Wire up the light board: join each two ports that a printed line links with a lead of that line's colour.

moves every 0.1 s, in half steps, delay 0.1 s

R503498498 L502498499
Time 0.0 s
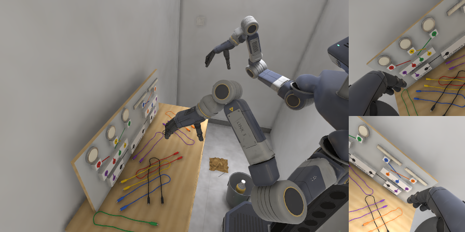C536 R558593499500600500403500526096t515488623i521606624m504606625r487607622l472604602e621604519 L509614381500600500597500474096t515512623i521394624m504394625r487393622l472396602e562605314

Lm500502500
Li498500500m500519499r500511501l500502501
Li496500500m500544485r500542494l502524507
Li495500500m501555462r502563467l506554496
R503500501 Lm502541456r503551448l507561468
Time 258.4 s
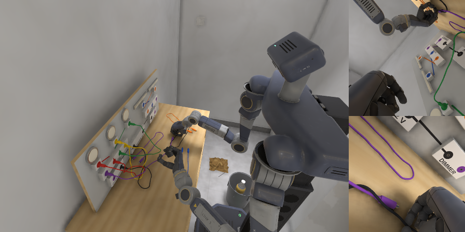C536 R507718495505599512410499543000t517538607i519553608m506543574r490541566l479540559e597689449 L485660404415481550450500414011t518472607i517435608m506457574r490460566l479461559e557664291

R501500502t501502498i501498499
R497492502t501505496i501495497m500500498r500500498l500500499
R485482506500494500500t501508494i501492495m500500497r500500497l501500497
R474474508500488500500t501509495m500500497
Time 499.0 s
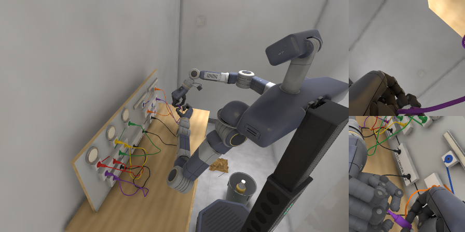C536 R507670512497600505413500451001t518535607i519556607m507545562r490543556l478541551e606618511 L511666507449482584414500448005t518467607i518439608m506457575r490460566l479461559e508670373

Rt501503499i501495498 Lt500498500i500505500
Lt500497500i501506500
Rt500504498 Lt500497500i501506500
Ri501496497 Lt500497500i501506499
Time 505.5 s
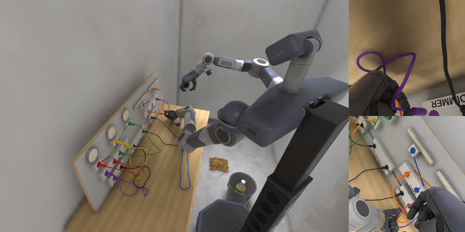C536 R522646522498600506403500477011t518529607i517565608m507543574r490540566l479540559e624603518 L484699534414495551484409463000t518464607i519448608m507455563r490458556l478458551e517668425

L514498495503518508500e488506476
L508500497501510504500
hold
hold
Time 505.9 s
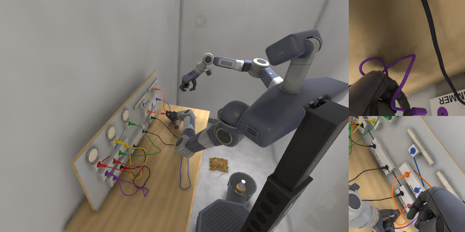C536 R522646522498600506403500477011t518529607i517565608m507543574r490540566l479540559e624603518 L486699534419491558484409463000t518464607i519448608m507455563r490458556l478458551e516669421

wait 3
L501496497
hold
L501498497
hold
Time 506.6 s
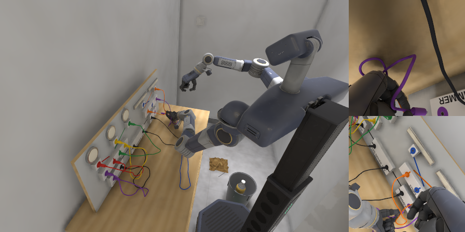C536 R522646522498600506403500477011t518529607i517565608m507543574r490540566l479540559e624603518 L486699533419491558484408463000t518464607i519448608m507455563r490458556l478458551e516669421

hold
L494498499501498502500
L490498502501496502500
L482498505
L477498506
L472498505
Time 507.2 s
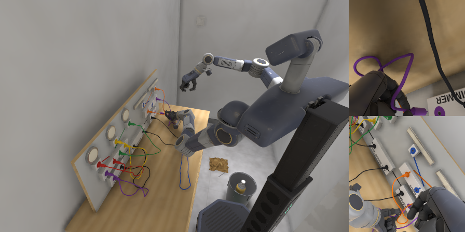C536 R522646522498600506403500477011t518529607i517565608m507543574r490540566l479540559e624603518 L482699534418490556485409462000t518464607i519448608m507455563r490458556l478458551e515668422

L473498504
L480498502
L485498503
L487498502
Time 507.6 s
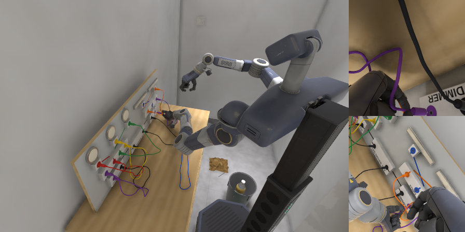C536 R522646522498600506403500477011t518529607i517565608m507543574r490540566l479540559e624603518 L478699535418490556485409462000t518464607i519448608m507455563r490458556l478458551e514667423

L487498502
L486498500
L483498500
L480496499
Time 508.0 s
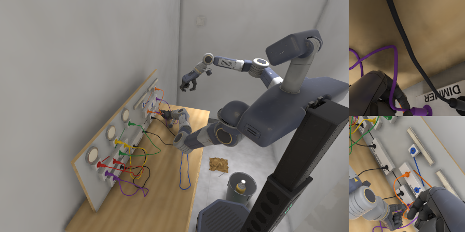C536 R522646522498600506403500477011t518529607i517565608m507543574r490540566l479540559e624603518 L475699536418490557485409463000t518464607i519448608m507455563r490458556l478458551e514666424

L476496500
L473496499
L473496499
L467496498
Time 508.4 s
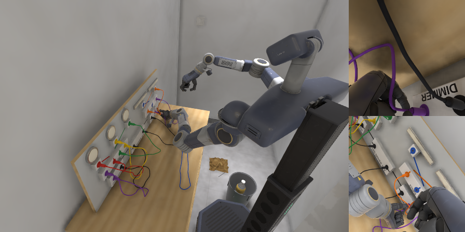C536 R522646522498600506403500478011t518529607i517565608m507543574r490540566l479540559e624603518 L473699537418490557485409463000t517464606i519447608m507455563r490458556l478458551e513665425

R498500497 L464496498
L463496496501498502500
hold
hold
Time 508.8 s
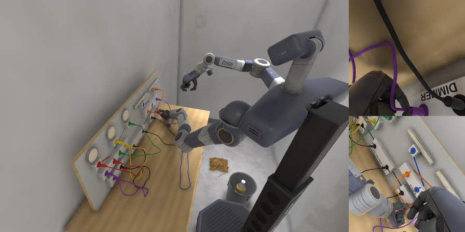C536 R523646522498600506403499478011t518529607i517565608m507543574r490540566l479540559e624603518 L472699537419490557484409462000t517464605i519447607m507455563r490458556l478458551e513665425

hold
L479496495
L491498494
L498498494
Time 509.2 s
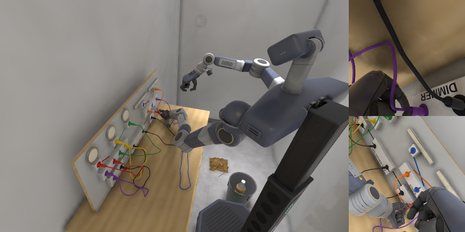C536 R522646522498600506403500477011t518529607i517565608m507543574r490540566l479540559e623603518 L472699537418490557485409462000t517464606i519447607m507455563r490458556l478458551e513665425

L505498494
hold
hold
hold
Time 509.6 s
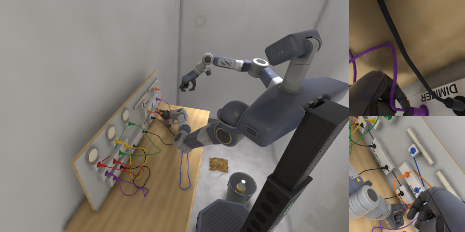C536 R521646522499600506403500477011t518529607i517565608m507543574r490540566l479540559e624603518 L473699537418490556485409462000t517464607i519448608m507455563r490458556l478458551e513665425

hold
hold
hold
L503498498
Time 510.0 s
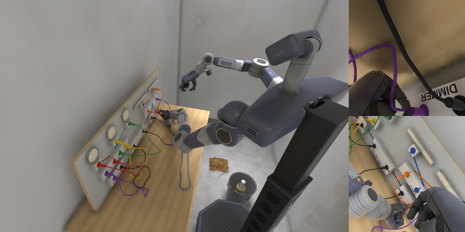C536 R522646522498600506403500477011t518529607i517565608m507543574r490540566l479540559e624603518 L473699537418490556485409462000t517464607i519448608m507455563r490458556l478458551e514665425

hold
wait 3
L503498498t501489494i502510493
L506498498t500497498i500500497m500501503r500500502l500501501
L508498497t499511500i498484500m500501504r500501503l501502505
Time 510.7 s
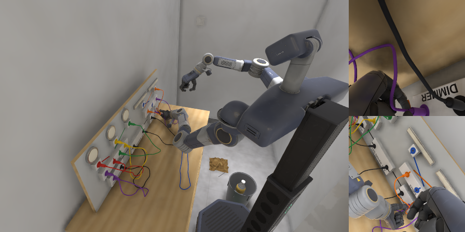C536 R522646522498600506403500477011t518529607i517565608m507543574r490540566l479540559e624603518 L473699537418490556485409462000t518464607i519448608m507455563r490458556l478458551e514665425

L509498496t498517501i497475500m500501508r500501506l501503507
L513498494t498519501i497477501r500501505l501502507
L520498494m500500506
L536498492t500505499i500497499m500500504r500500502
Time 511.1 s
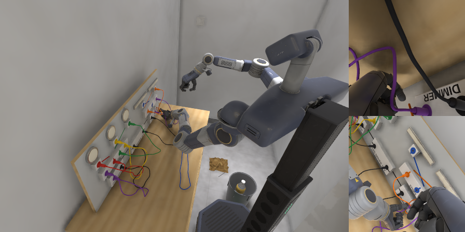C536 R522646522498600506403500477011t518529607i517565608m507543574r490540566l479540559e624603518 L475699536418490556485409462026t516481607i516424608m507456571r490459562l479461558e514666424

L555496491r500500502
L575494489r500500502
L589494487
L593492487502500499500r500501501
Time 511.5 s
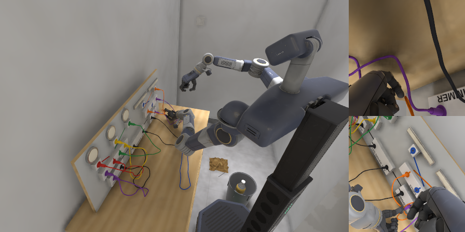C536 R522646522498600506403500477011t518529607i517565608m507543574r490540566l479540559e624603518 L489698535418490557485409462029t516484607i516423607m507456574r490459565l479461559e518670423

L586488484503502498500t500496500i500504501r500501501
L568478475511506495500t501488500i501512501
L543466460519510492500t500497500i500502500
L514450444525516487500t500499500i500502500
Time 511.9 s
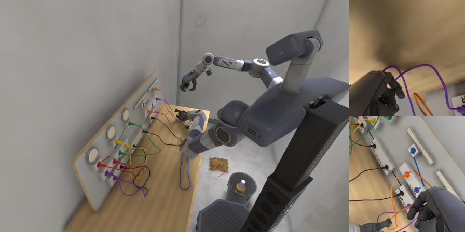C536 R522646522498600506403500477011t518529607i517565608m507543574r490540566l479540559e624603518 L504696532419490558482411459023t516480607i517427608m507456574r490460566l479461559e521673420

L493440434532520483500t501496500i501504500
R500502490500502500500 L479438434533520482500t500500499i501507498m500500499
R501508484 L472438439532520480500t500499500i500503500m499500500
R502514482500502500500 L471438440531520481500t501497500i500501500
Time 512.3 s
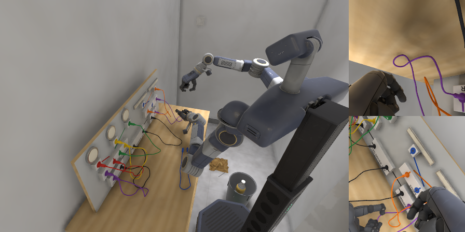C536 R522647521499600505402500478011t518529607i517565608m507543574r490540566l479540559e624603518 L504682517427485567463427443016t517476606i518434607m507456574r490460566l479461559e525683393

R503520476501504502500 L469438441530518479500t501496500m500500501
R503524466503506501500 L469440441528518478500
R502532454503506501500 L468440437527520476500t500497498i501505498m500500499r500500499
R501544438503508501500e502492499 L465436429528524471500t500500499i500502499m499500500r500500501
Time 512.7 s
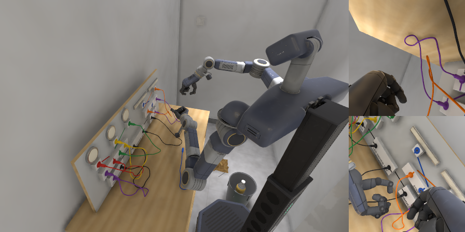C536 R522652515498600507402500481011t518529607i517565608m507543574r490540566l479540559e626603518 L498669505435481573444448436012t517472606i518434608m506456574r490460566l479461559e517677374

R502556426503510501500 L462434424528526466500t500501500i500500501m500500501
R503560420503510501500 L459434424526524465500t500500501i499498501m500500501r500500501
R503562417503512501500 L461434427525524466500e424338429
R504566414503512501500 L467440438520522469500
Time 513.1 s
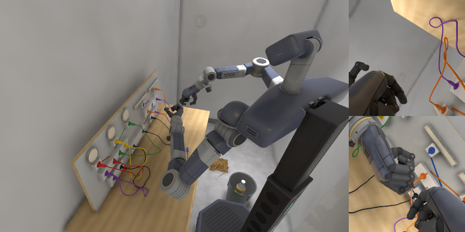C536 R522664499499600509401500488011t518529607i517565608m507543574r490540566l479540559e623601517 L490654489444480580423478440011t517472606i517435608m506457574r490460566l479461559e496646354

R506568411503512501500 L473450448516518474500
R506570411503514501500 L480464465512514482500
R504568412503514501500e439524479 L490476478506508488500
R503570417503512501500e437540476 L495488489
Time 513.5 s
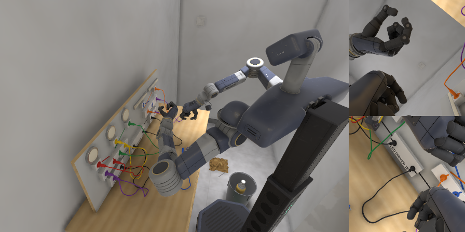C536 R523678482500599511400500497011t518529607i517565608m507543574r490540566l479540559e615602515 L486645480450480584414498449011t517471606i517435608m506457574r490460566l479461559e493631349

R503570427503512501500e445554477
R504568443503510501500e454556479
R505562458501506502500e465550478
R503554473501504502500e477538484 L506498501500502500500
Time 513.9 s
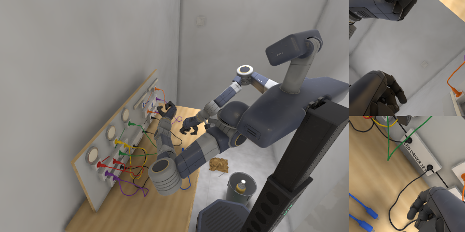C536 R523695466501599513400500505011t518529607i517565608m507543574r490540566l479540559e601615508 L485644479451481585414500450011t517471606i517435608m506457574r490460566l479461559e493628348

R503544486e484532487
R502530496e493524493
R502518499e498516497
hold
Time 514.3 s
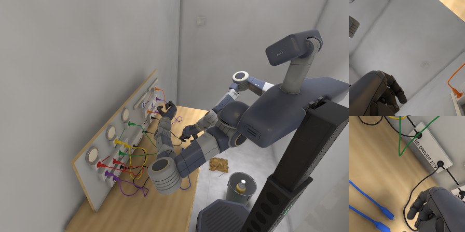C536 R523704463501599514400500507011t518529607i517565608m507543574r490540566l479540559e599620507 L485644479451481585413500450011t517471606i517435608m506457574r490460566l479461559e493628348

hold
L502498499
hold
hold
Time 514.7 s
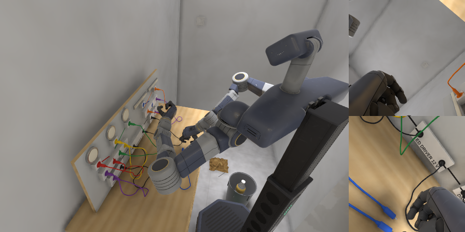C536 R523704463501599514400500507011t518529607i517565608m507543574r490540566l479540559e599620507 L485644479451481585413500450011t517471606i517435608m506457574r490460566l479461559e493628348

hold
R504500502
L504498502
hold
hold
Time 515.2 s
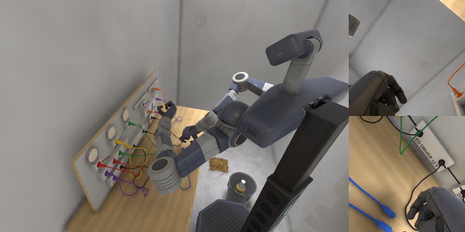C536 R523704463501599514400500507011t518529607i517565608m507543574r490540566l479540559e599620507 L485644479451481585413500451011t517471606i517435608m506457574r490460566l479461559e492628348

R503498498
L503498498
R502502503
R504510512500498500500
R504520519500496500500
R502530520500494500500
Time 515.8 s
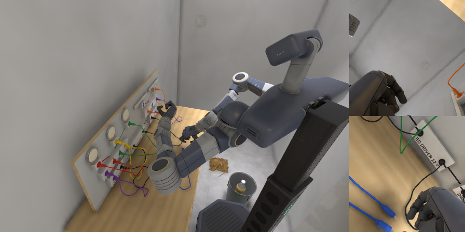C536 R523706465501599514400500505011t518529607i517565608m507543574r490540566l479540559e600622508 L485644479451481585413500450011t517471606i517435608m506457574r490460566l479461559e493628348

R503536518
R502540510500498500500
R502538503e494522492
R502532499
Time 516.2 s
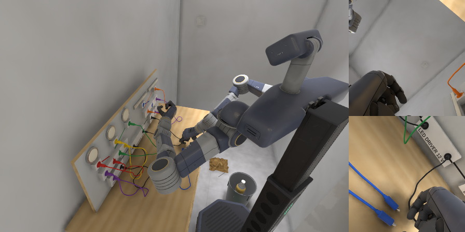C536 R523713468501599514400500503011t518529607i517565608m507543574r490540566l479540559e601626508 L485644479451481585413500450011t517471606i517435608m506457574r490460566l479461559e492628348

R502522499
R503514498
R502506496
R503502486
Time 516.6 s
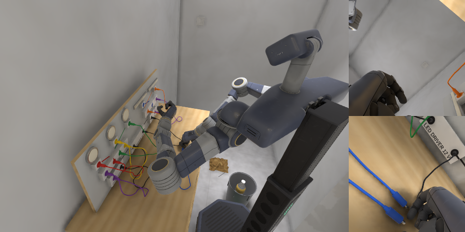C536 R523719468501599514400500503010t518529607i517565607m507543574r490540566l479540559e601629506 L485644479451481585413500450011t517471606i517435608m506457574r490460566l479461559e493628348

R503500476
R502500474
R502502482t500504500i501496501
R503502491
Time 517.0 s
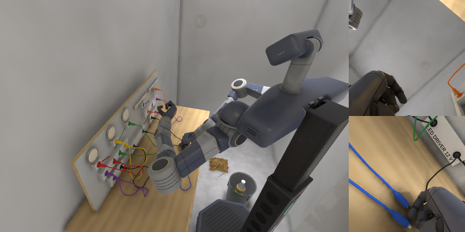C536 R523719464501599514400500503010t518529607i518565607m507543574r490540566l479540559e599631505 L485644479451481585413500450011t517471606i517435608m506457574r490460566l479461559e493628348

Rt500504500i500496501
Ri500496501
R504502499t500502500i500495501
Rt500502500
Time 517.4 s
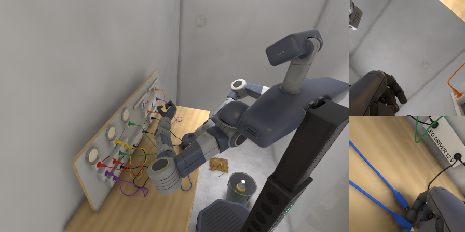C536 R523719463500599514400500503003t518533607i518560608m507543574r490540566l479540559e599631505 L485644479451481585413500450011t517471606i517435608m506457574r490460566l479461559e492628348

Rt500503500
Rt500502498i500497498r500500499
Rt501506496i502493496m500500497r500500497l500500498
Rt501509494i502490494l501500497
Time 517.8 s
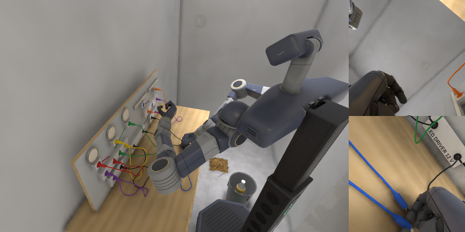C536 R523719463500599514400500503001t518534607i518558608m507543574r490540566l479540559e599631505 L485644479451481585413500450011t517471606i517435608m506457574r490460566l479461559e492628348

Rm500500497r500500497
Rt501509496i502490496m500500497r500500497l501501498
Rm500500497r500500497l500500498
Rm500500497r500500497l500500498
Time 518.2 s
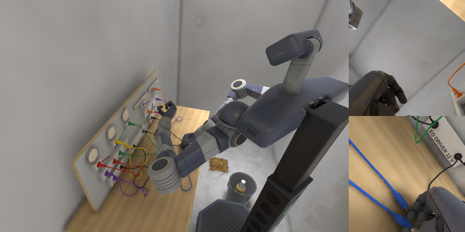C536 R523719463500599514400500503000t518536605i519557607m507543570r490540562l479540556e599631505 L485644479451481585413500450011t517471606i517435608m506457574r490460566l479461559e492628348

Rm500500497r500500497l500500498
hold
R503498498i499491495m500500497r500501497l500501498
R503492498
